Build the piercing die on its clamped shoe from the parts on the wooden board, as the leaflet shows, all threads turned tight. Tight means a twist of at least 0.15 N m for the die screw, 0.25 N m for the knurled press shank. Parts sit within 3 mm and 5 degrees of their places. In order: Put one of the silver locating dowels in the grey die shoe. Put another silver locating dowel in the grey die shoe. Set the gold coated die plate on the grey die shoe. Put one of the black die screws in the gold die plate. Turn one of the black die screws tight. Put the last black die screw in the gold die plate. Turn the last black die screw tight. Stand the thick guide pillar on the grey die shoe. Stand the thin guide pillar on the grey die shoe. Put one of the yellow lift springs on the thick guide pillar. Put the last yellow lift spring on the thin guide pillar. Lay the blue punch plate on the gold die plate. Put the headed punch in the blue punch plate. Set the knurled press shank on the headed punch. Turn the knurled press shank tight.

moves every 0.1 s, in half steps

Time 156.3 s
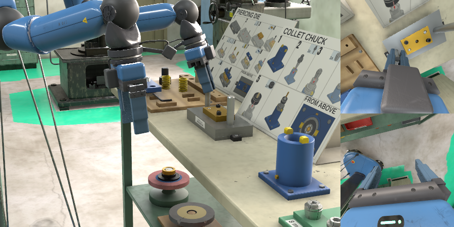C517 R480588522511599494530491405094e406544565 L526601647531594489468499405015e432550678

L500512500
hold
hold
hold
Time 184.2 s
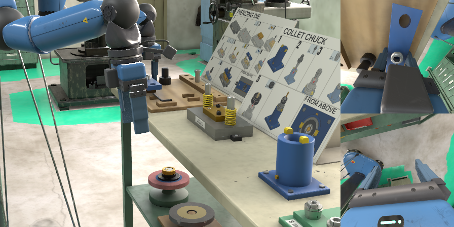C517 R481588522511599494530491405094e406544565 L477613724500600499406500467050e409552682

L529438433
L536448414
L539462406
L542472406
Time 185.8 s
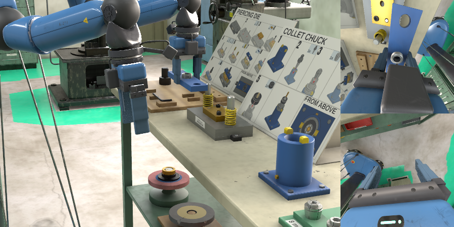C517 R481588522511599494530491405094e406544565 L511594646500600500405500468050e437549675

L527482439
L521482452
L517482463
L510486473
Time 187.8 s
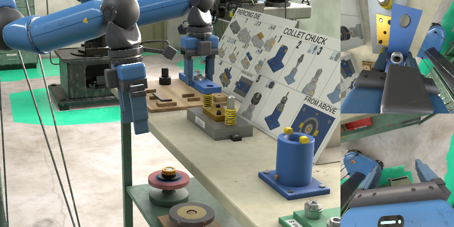C517 R480588522511599494530491405094e406544565 L519592631500600499405500468050e447544668

L545490489
L547492490
L543492492
L533492493
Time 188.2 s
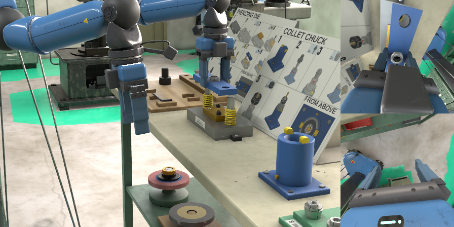C517 R481588522511599494530491405094e406544565 L529593629500600500405500468050e456539664

L519494496
L508498498
L500500500
L497498501
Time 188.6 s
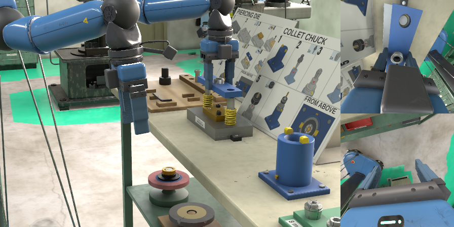C517 R481588522511599494530491405094e406544565 L531594629500600499405500468050e459537663

L497500501
L498504499
L498510499
L497516501
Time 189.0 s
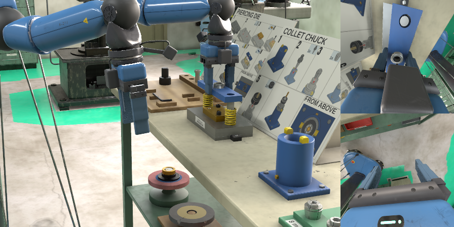C517 R481588522511599494530491405094e406544565 L531598629500600499405500468050e458538663

L497518501
L497516501
L497508501
L497502501
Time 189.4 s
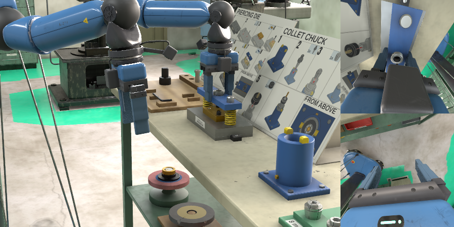C517 R481588522511599494530491405094e406544565 L531603629500600499405500468050e459537663

hold
hold
hold
L497500501500500500511
hold
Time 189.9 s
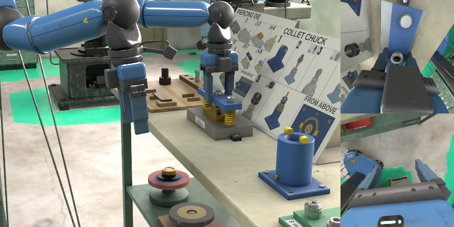C517 R481588522511599494530491405094e406544565 L531603629500600499405500468050e459537663

hold
hold
hold
hold
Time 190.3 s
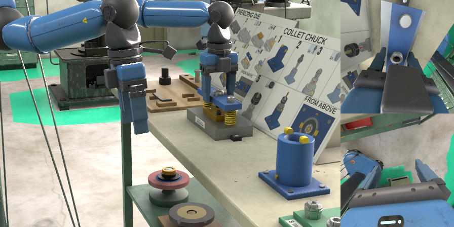C517 R480588522511599494530491405094e406544565 L531603629500600499405500468061e459537663

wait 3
L500500500
L500502500
hold
hold
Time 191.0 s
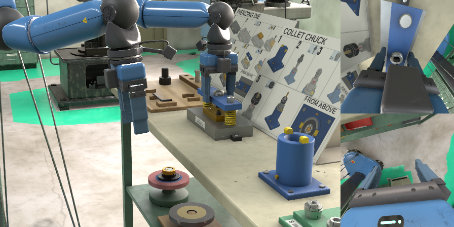C517 R480588522511599494530491405094e406544565 L531603629500600499405500468061e459537663

L500498500
hold
L500494500
L500476500
L500456504500498500500
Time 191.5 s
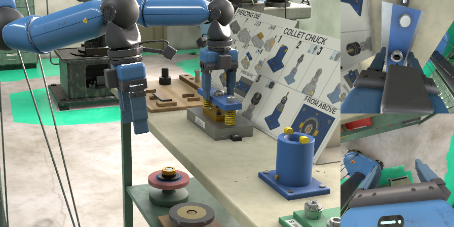C517 R480588522511599494530491405094e406544565 L531600629501600499405500468061e459537663

L497444527499488497500
L494444553498476496477
L493462581497464493500
L491482599498456492500
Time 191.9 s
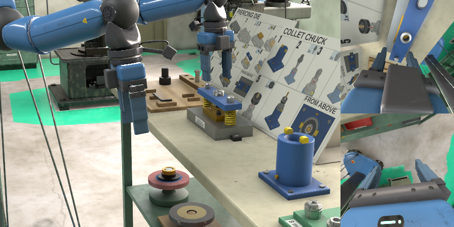C517 R480588522511599495530491405094e406544565 L530590642505600498414504448050e454541669

L491498606497452491500
L491504606495452492500
L492508604497452491500
L492510604497452491500
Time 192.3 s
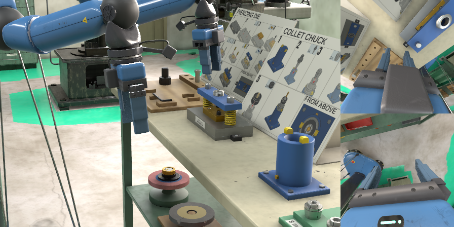C517 R480588522511599495530491405094e406544565 L529590663512599498436506424038e445547679

L492510604497454491500
L492508604497454491500
L489508605497452491500
L491510606497452491500
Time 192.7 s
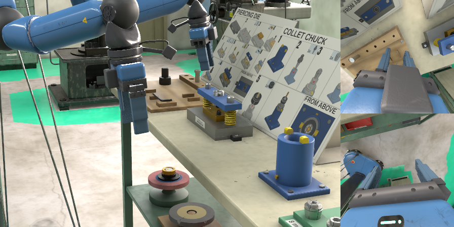C517 R480588522511599495530491405094e406544565 L527593689520598500472506404038e437549685

L492510604498454492500
L490508603498454492500
L491508606498452489500
L489510605498452489500
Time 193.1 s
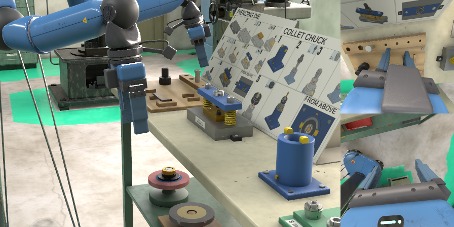C517 R480588522511599495530491405094e406544565 L525595713526596506508504400038e433550689

L489512598498456492500
L490512589498462492500
L494512572497468493500
L496512554499474494500
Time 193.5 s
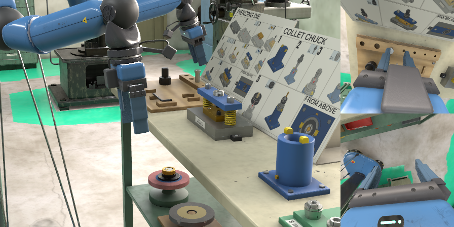C517 R480588522511599494530491405094e406544565 L524598731529595511536500407038e433550693

L497512534499484497500
L498512518501492498500
L499506509
hold
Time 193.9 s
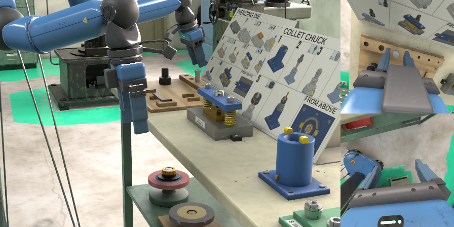C517 R480588522511599494530491405094e406544565 L523600734529595513541500409038e433550694

hold
hold
L500500500
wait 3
L500512500
L502524501499498502500
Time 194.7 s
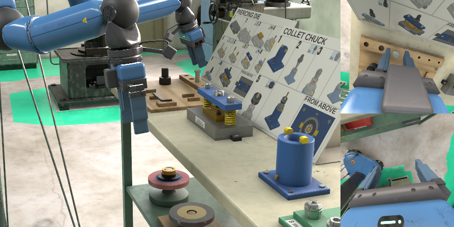C517 R480588522511599494530491405094e406544565 L523601734529595513541500409038e433550694

L499524502
L499516502
L500510500
hold
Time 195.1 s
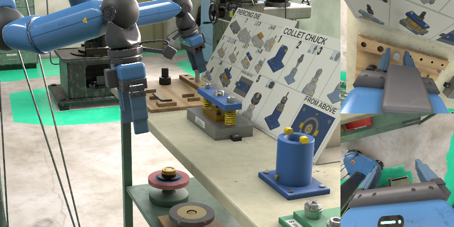C517 R480588522511599494530491405094e406544565 L524605735529595513542500409038e434550694

hold
L498498499500500500462
hold
hold
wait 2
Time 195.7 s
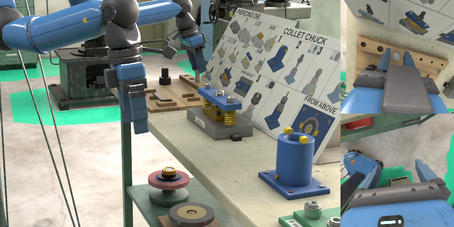C517 R480588522511599494530491405094e406544565 L523605734529595513542500409038e434550694

hold
hold
hold
hold
hold
